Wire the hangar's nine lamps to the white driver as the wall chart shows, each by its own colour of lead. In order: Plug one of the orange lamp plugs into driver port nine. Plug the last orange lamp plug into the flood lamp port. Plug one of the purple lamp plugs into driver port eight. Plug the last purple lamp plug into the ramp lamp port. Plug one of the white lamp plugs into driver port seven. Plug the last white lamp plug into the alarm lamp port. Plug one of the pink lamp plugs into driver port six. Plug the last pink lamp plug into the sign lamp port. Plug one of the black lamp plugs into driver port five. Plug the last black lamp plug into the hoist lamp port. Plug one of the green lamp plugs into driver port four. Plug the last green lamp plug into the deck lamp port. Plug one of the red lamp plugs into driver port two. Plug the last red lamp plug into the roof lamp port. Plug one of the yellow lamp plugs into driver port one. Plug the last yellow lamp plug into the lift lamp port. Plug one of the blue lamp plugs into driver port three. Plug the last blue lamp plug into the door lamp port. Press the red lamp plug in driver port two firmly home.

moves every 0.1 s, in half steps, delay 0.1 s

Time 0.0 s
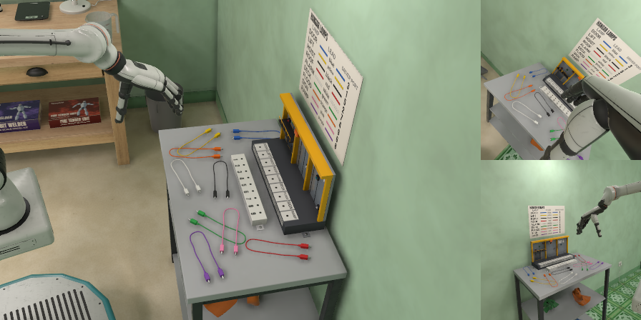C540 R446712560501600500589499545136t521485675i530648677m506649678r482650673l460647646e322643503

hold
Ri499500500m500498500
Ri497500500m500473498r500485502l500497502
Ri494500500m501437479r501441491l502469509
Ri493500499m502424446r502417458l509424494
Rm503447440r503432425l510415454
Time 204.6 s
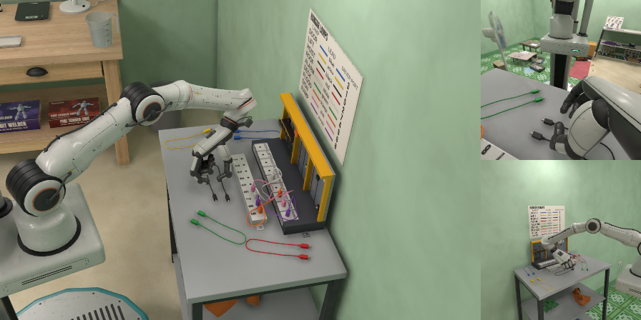C540 R494793570514587454404500471010t524544654i525589657m509561605r486557594l470555585e444700549

hold
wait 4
R499498496
hold
hold
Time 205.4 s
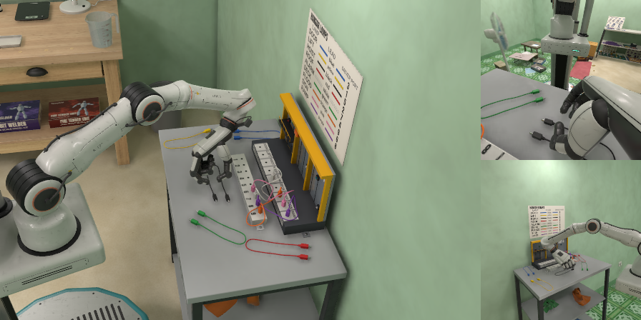C540 R494793569515587453404500471010t524544654i525589657m509561605r486557594l470555585e444700550

hold
R500508480
R502520462502498500500
R501528457
R501528467
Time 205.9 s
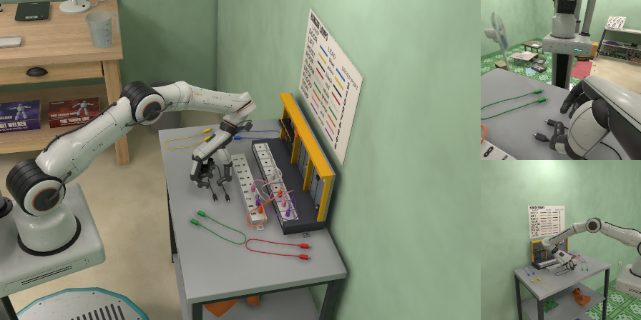C540 R495795565515587453405500470010t524544654i525589657m509561605r486557594l470555585e444698548

R500526480
R500522490
R493510494
R487502495
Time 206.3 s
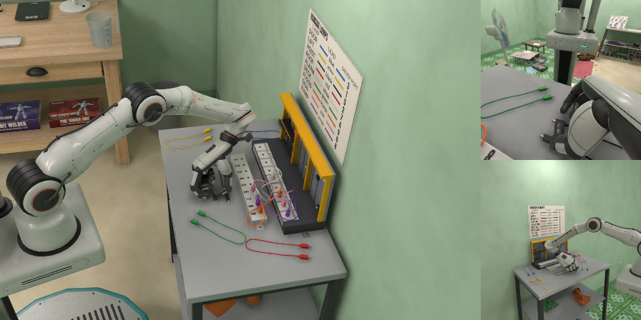C540 R495801561515587454405500470010t524544654i525589657m509561605r486557594l470555585e445698547

R483498494
R483498494
R483498494
R485498495500500500500
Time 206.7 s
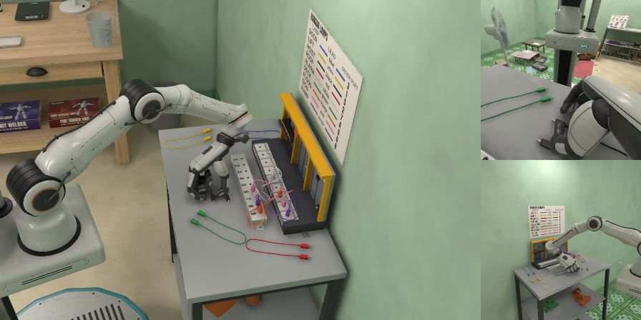C540 R491802560515587454405500470010t524544654i525589657m509561605r486557594l470555585e444695547

R490502498
R496508501
R498510502
R498506500
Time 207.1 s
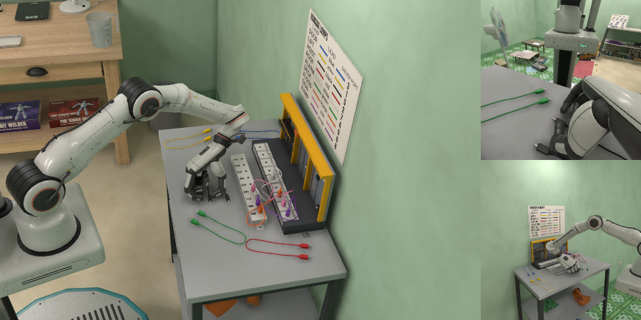C540 R490803560515587454405500470010t524544654i525589657m509561605r486557594l470555585e444695547

R498502500
hold
hold
R500500502500516500500t500504500i501495500
R501500504500530500500
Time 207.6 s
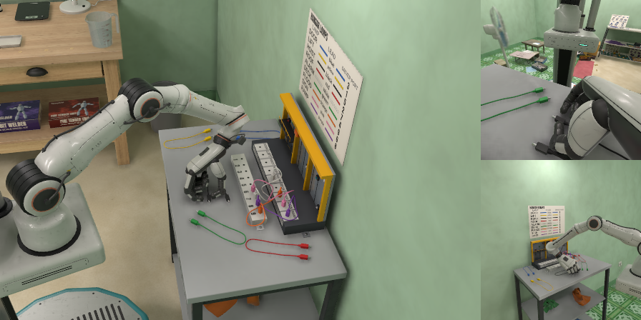C540 R490804560515587454405500470010t525544654i525589656m509561605r486557594l470555585e444695547

R504500501500526500500
R503500497500516500500t500503500i500495500
hold
Ri500495500
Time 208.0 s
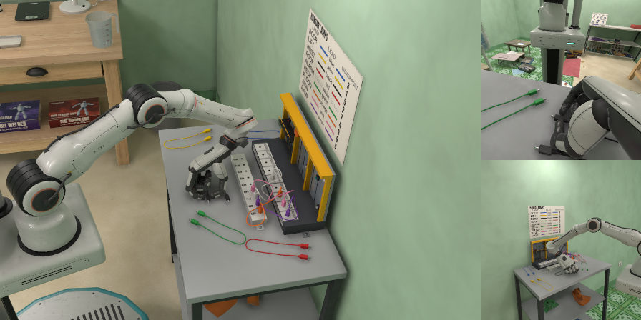C540 R490804561507587452401500486003t525548654i526584656m509561605r486557594l470555585e447699546

Rt500503500i501495500
R498500498t500501499i501498499
Rt500506497i501494496m500500497r500501497l500501497
Rt501512494i502489493m500499495r500500496l501501496
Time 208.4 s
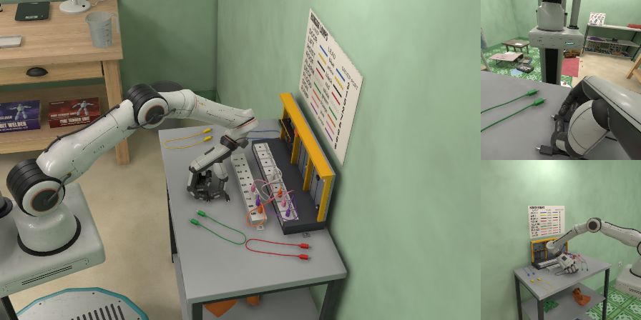C540 R490804561507587452401500487000t525550654i526580657m509561605r486557594l470555585e447699545

Rt501509496i501492495m500500495r500500496
Rt501504499i501496498m500500495r500500496l501501496
R498494498m500500495r500500496
R500470498502502498500m500500496r500501496l501501497
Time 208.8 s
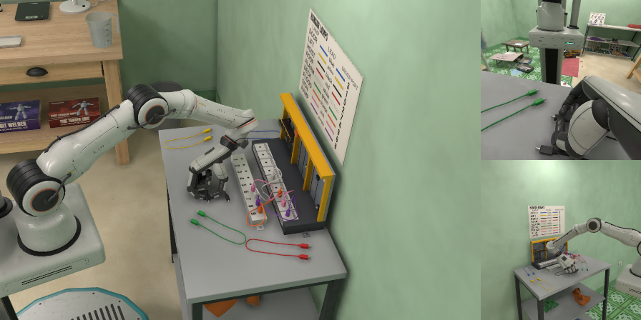C540 R490804561506587452401500487000t525551653i526579656m509561598r486557588l470557579e447699545

R505446497507504495500t500506498i500494498m500500496r500501496l500501497
R507442497513512495500i501493498m500500496r500501496l500501497
R507454495519520496500i501494497m500500496r500501496l500501497
R509468496523524499500t501507497i501493496m500501497r499501497l500501497
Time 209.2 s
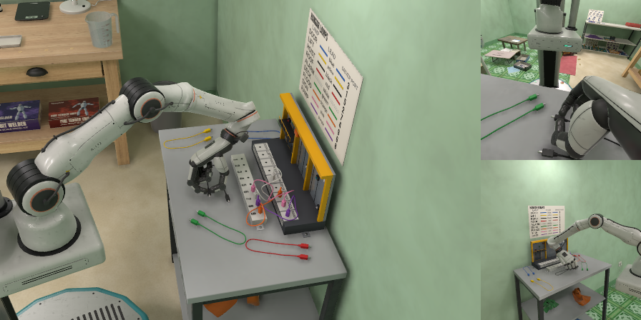C540 R491795561507590456400504491000t524551654i526579656m509561593r486558584l470558576e445691542

R509476496524526501500t502509497i502492496m500502498r499501497
R509478496524528501500t501507497i501493496m500502498r499502498l500501498
R507478495524528501500t502509497i502492496
R509478496525530499500t501507497i501493496r500502499
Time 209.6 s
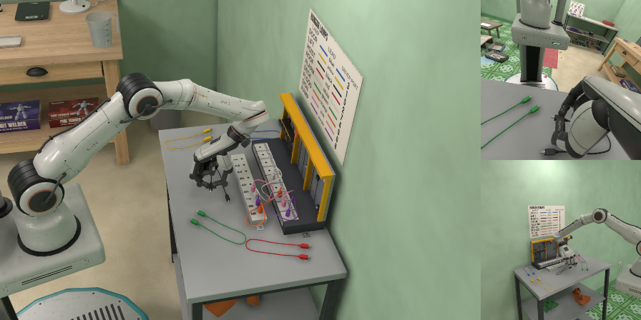C540 R492790561501596472401504511000t524551654i526579656m509563590r486559580l469559573e446682533

R509480496523528499500t502508497i502491496
R509478496523528499500t501507497i501493496
R507478495523530499500t501506498i501494497
R507478495523530499500t501505498
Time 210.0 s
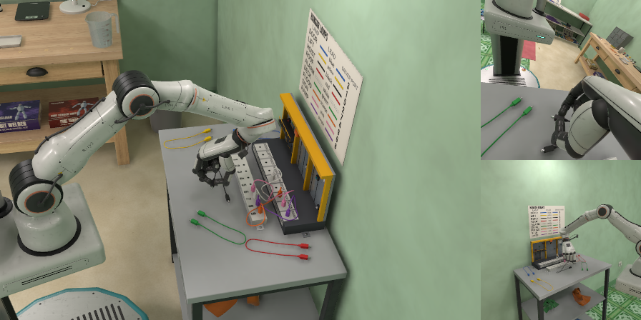C540 R494786562498599489406502533000t525551654i527579657m509564589r486561579l469560572e445675524

R507478495523528499500t501507497i501493496
R507476495521530498500t501506498i501494497
R507474495521530498500t501507497i501493496
R505474497521530496500t502509497i502492496
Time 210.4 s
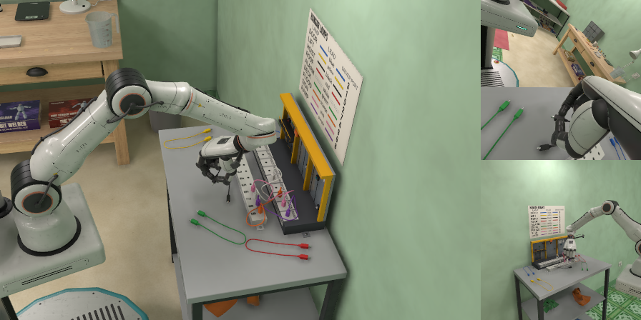C540 R496780562499600507417495556000t525551654i526579656m509564589r486561579l469560572e441667513

R505474497519530496500t502510496i502490495
R503474497519530496500t502512495i502489494
R503472497519530496500t502513494i502487493
R501472496517532495500i502487492
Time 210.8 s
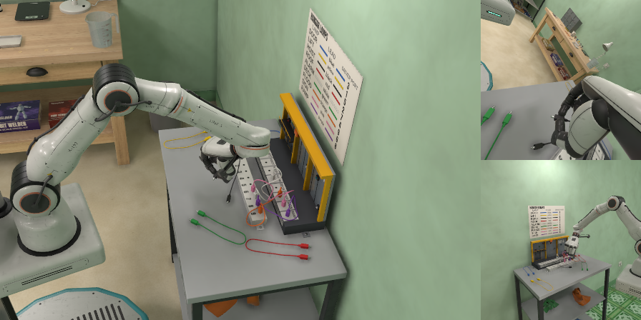C540 R498775563505598522432488572000t525551654i526579657m509564589r486561579l469560572e435660507

R501470496517532495500
R501468496516532493500
R498468498516532493500
R497466497516532493500
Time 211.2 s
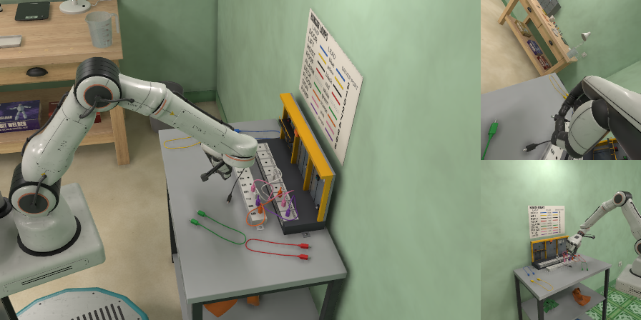C540 R499768563516594531451481585000t525551654i526579656m509564589r486561579l469560572e425653502

R498464498514532491500
R498462498513532488500
R497460497513532488500
R495458497511532488500
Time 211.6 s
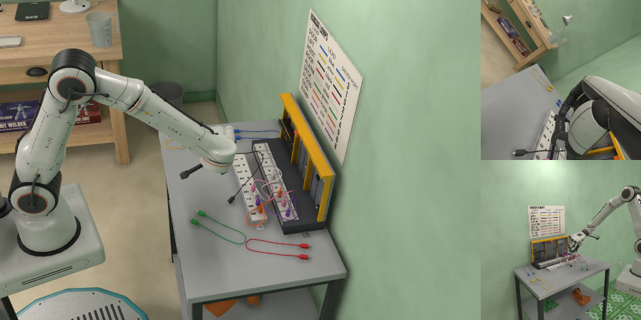C540 R500761563529589535469474592000t525551654i526579656m509564589r486561579l469560572e416648499

R497456497511530488500
R496454499511530486500
R496450499510530484500
R494448499510530482500
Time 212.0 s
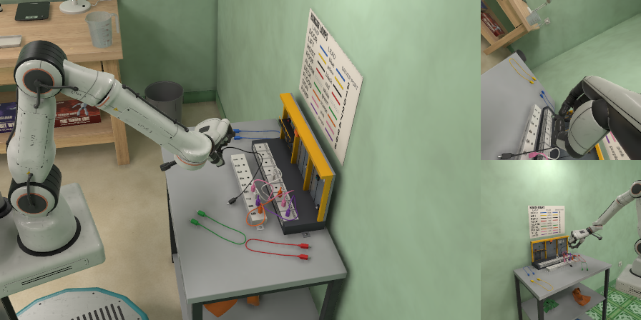C540 R500750562547582532492467594000t525551654i526579656m509564589r486561579l469560572e395642497

R497442497510530482500
R496436499512530482500
R496432499512528482500
R497426497512526480500
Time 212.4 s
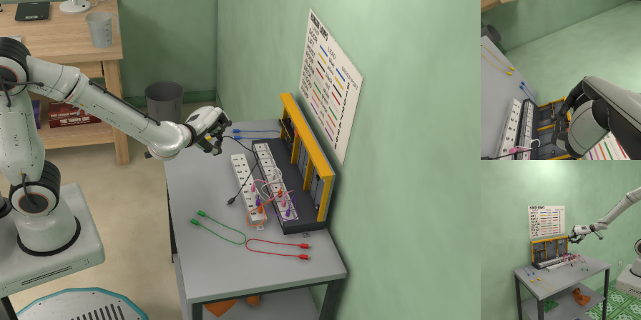C540 R501738562562573527507461592000t525551654i526579656m509564589r486561579l469560572e381640494

R496418499515526479500
R496412499515524479500
R495406503517524479500
R489412514519520479500
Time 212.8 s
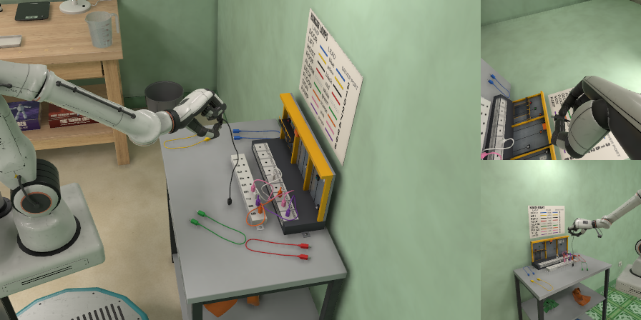C540 R501717561578559519519448583000t525551654i526579656m509564589r486561579l469560572e362643487

R477428530516514483500
R463458551511506488500
R450480573508498490500
R443494586504496491500
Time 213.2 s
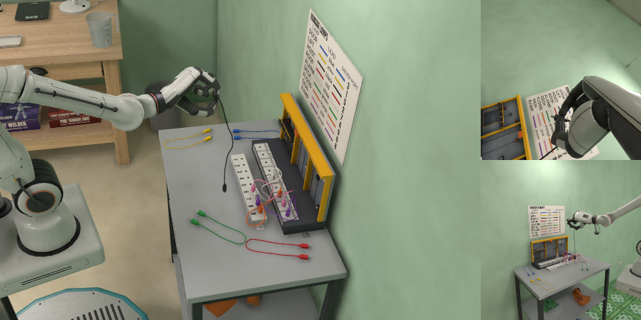C540 R496704568585549517521438576000t525551654i526579656m509564589r486561579l469560572e358644481

R443500586500498492500
R443506586497498493500
R444516582493500494500
R447536575484504497500
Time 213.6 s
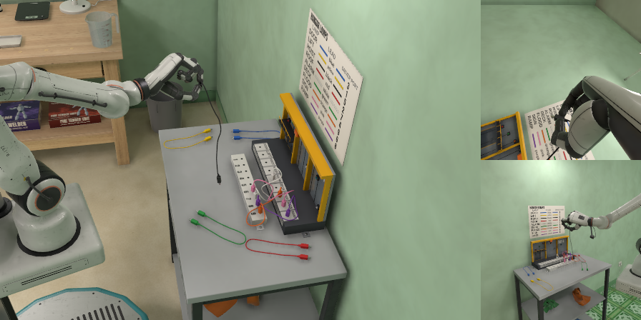C540 R482704590588544518516437576000t525551654i526579656m509564589r486561579l469560572e370642479

R454554564475510501500
R472562543473514502500
R491566525472518504500
R507564506472520506500
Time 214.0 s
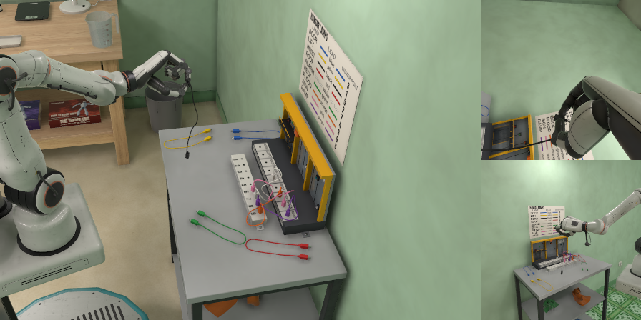C540 R474715601589546504522449583000t525551654i526579656m509564589r486561579l469560572e378641488

R517560495474520509500
R530564486476520509500
R541568480478520510500
R553570472482518506500
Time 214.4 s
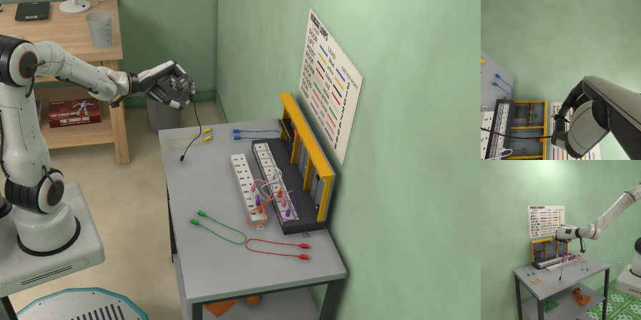C540 R478729599585549480538469587000t525551654i526579656m509564589r486561579l469560572e384641504

R564572469485516505500
R571570464489516506500
R573566462491516506500
R576558461493516505500
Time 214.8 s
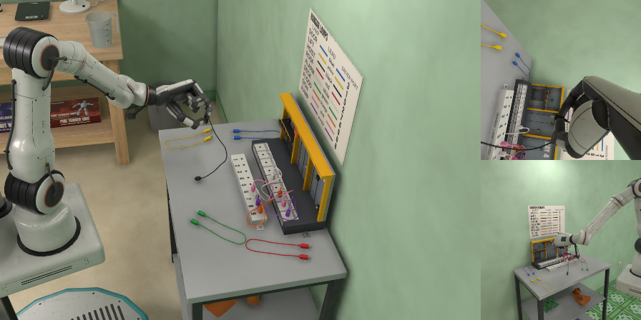C540 R493747591577550461553483583000t525551654i526579656m509564589r486561579l469560572e395646521

R581556458495518503500
R581552458496518501500
R578550459498516502500
R578552459498514502500
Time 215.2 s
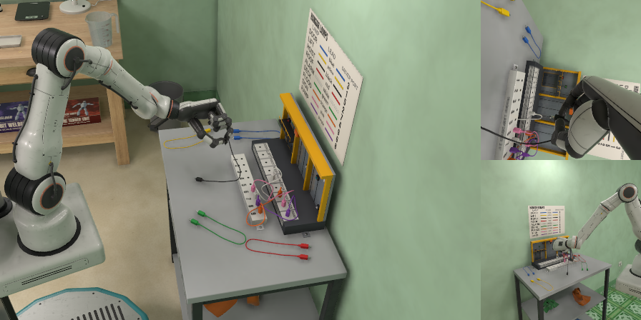C540 R510760582569550448565490576000t525551654i526579656m509564589r486561579l469560572e407653531

R571548462498514500500
R560548468498512500500
R548548475500508502500
R532542482500504502500
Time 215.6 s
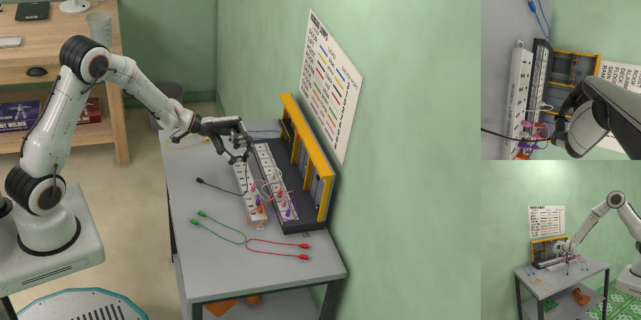C540 R523771575563549440572493569000t525551654i526579656m509564589r486561579l469560572e416659536

R521536488498502502500
R509520494
hold
hold
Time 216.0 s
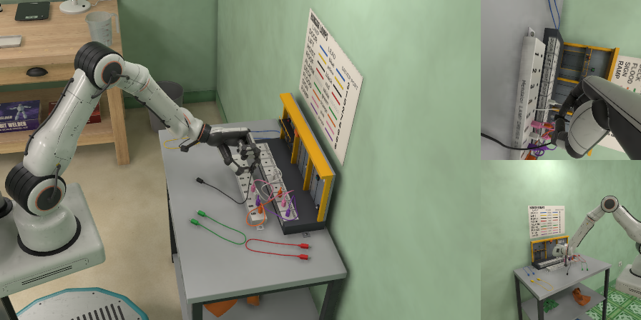C540 R528779572560549437574495567000t525551654i526579656m509564589r486561579l469560572e422664539

Rt502509496i502490495
R500502498t502507497i501493496
R500514498t502508497i501492496
R498528500498500498500
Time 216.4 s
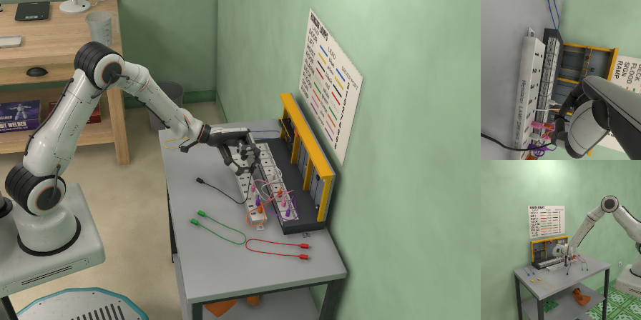C540 R528779572561549437574495567000t525551654i526579656m509564589r486561579l469560572e422665540

R498534500
R498532500498500498500
R498526498
R498520498
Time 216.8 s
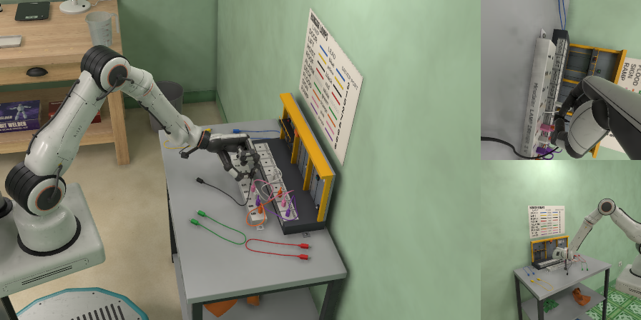C540 R528787572561548437574495567000t525551654i526579656m509564589r486561579l469560572e425670543

R498514498
R498510498
R498508498500500498500
R498508498503500497500
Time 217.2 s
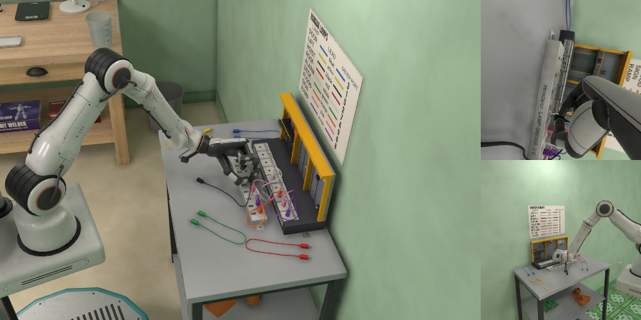C540 R528790572561547437574494567000t525551654i526579656m509564589r486561579l469560572e426672545

R499508496505500497500t502509496i502491495
R499508496t502511495i502489494
R499506496500500498500t503513494i503487493
Rt503515493i503485491
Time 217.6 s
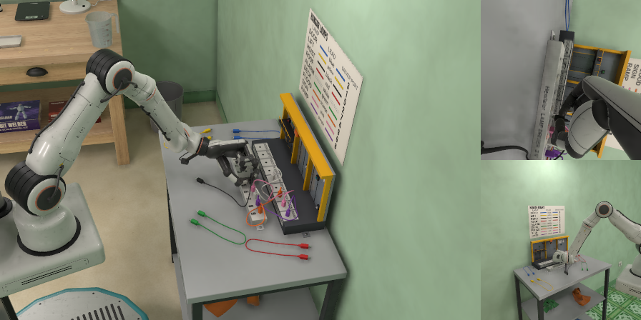C540 R528791572562547438574492567000t525551654i526579656m509564589r486561579l469560572e427673545

Rt504517492i503483490
Rt504519491i503481489
Ri502481488
R497506493
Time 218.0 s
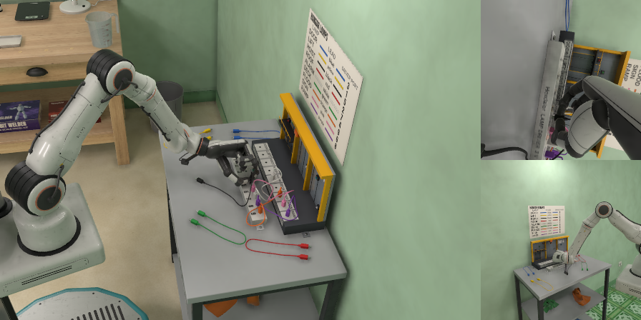C540 R528791573563547438574491567000t525552653i531579656m509564589r486561579l469560572e427673546

hold
hold
hold
R500504490505500497500
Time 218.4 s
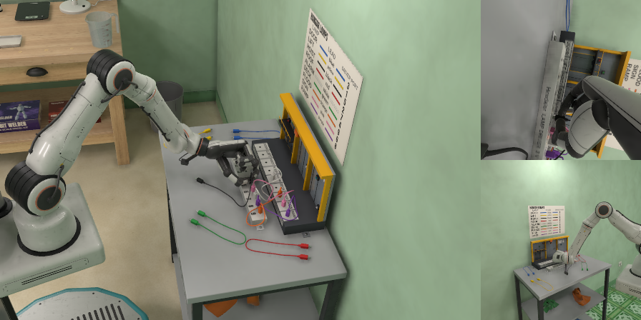C540 R528791573563547438573491567000t524552654i527579657m509564589r486561579l469560572e427673546

R502508488508500493500
R501510488505500495500
R500512490503502497500
R500514490503502497500
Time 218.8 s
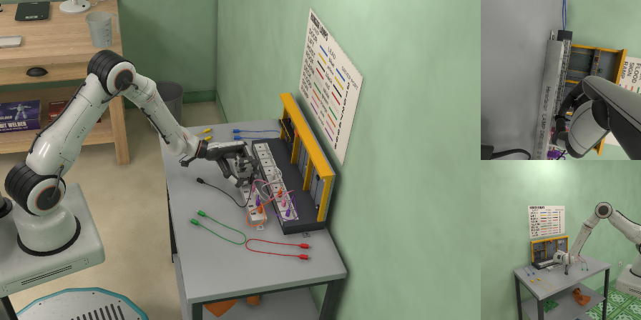C540 R528792572564547440573486567000t524552653i527579656m509564589r486561579l469560572e427673546

R500518490503500497500
R500520490503500497500t506518492
R500516490
hold
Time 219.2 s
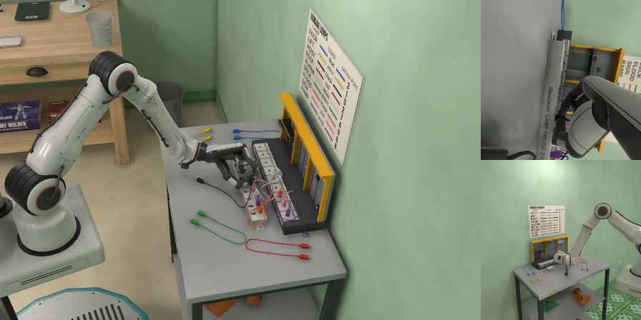C540 R528793572566547441572482567000t524552653i527579656m509564589r486561579l469560572e428675546

Rt503518492i503481489
R502508490495502503500
R504502493492502507500
R503498495492500509500
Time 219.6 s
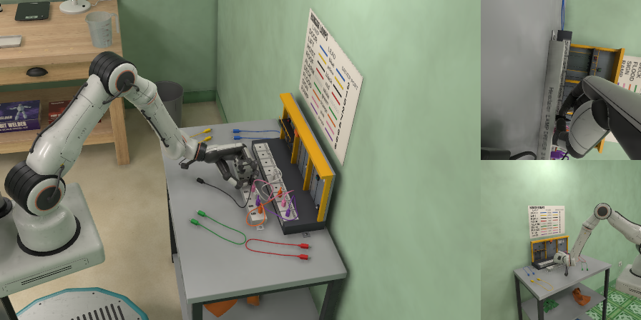C540 R528793572565547440573483567000t523552653i526580656m509564589r486561579l469560572e428675547

R503496495492500509500
hold
hold
hold
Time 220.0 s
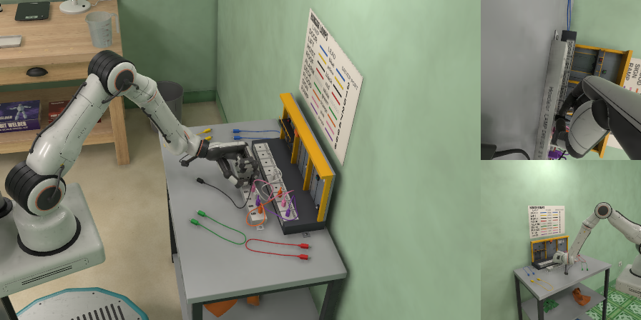C540 R528793572563547438574491567000t524552654i526579657m509564589r486561579l469560572e427674546

hold
hold
R498498498
hold
hold
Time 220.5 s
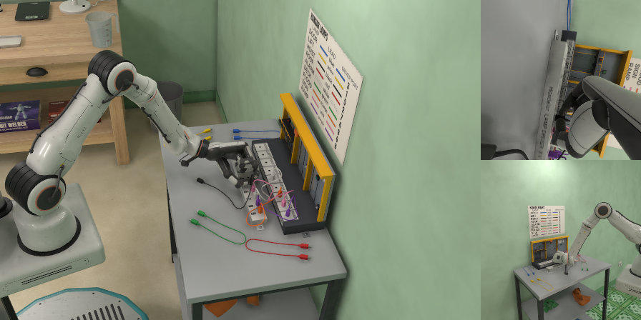C540 R528793572563547438574491567000t524552654i526579657m509564589r486561579l469560572e427674546

R501498496
R498498498
hold
hold
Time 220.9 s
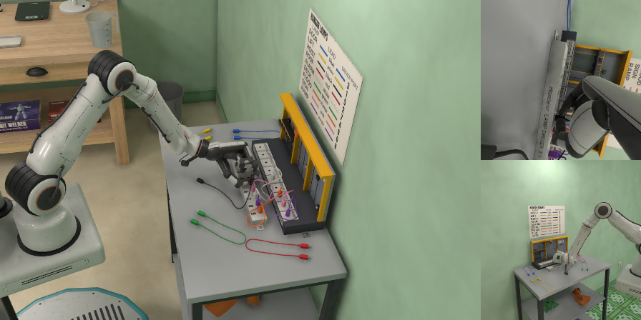C540 R528793572563547438574491567000t524552654i526579657m509564589r486561579l469560572e427674546

hold
Rt502515493i503484491
Rt501506498i501494497
Rt500499500i500501500
hold
Rt500498500i500502500r501500500l499500500
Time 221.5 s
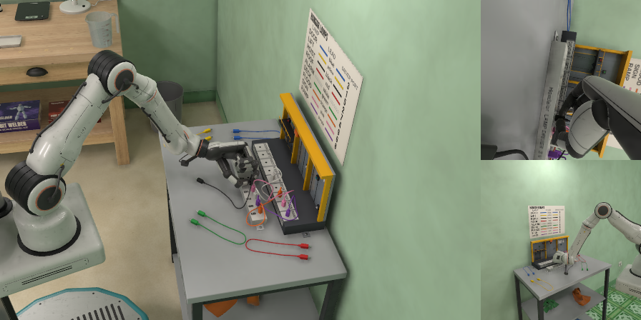C540 R527793572563547438574491567001t523550654i526581657m509564589r486561579l469560572e427674546

Rt500498500i500502500
Rt500495500i499506499m500500502r500499501l500499501
Rt501492500i499508499m500499508r499499505l501499502
Rt501495501i499506500m500499508r499498505l501498505
Rm499500509r500498509l502497509
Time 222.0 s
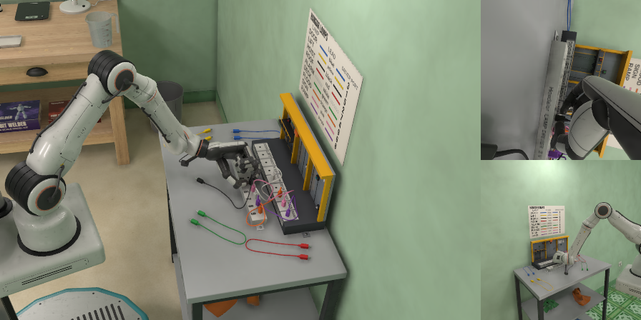C540 R528793572563547438574491567011t524543654i525589656m509563596r486559584l468558575e427674546

Rm499500508r500499506l501499506
Rt500501500m500498506r500500505l500501504
R498496500m500499504r500500503l500500502
R485486511500496500500r500500503
